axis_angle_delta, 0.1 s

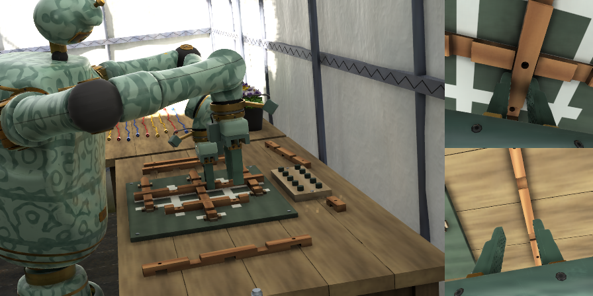R 521 -241 155, 0 0 -100, 33 -94 0, 37. L 403 185 20, 0 1 -100, -26 97 0, 21. Base. Camera 667 -1535 515, -12 97 -23, 99 10 -10

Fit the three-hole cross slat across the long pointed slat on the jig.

right rotation: -0.90 -0.39 0.18 0.1
left position: -0.1 0.0 -0.7; gripper: 0.0
base: 0.0 0.0 0.0
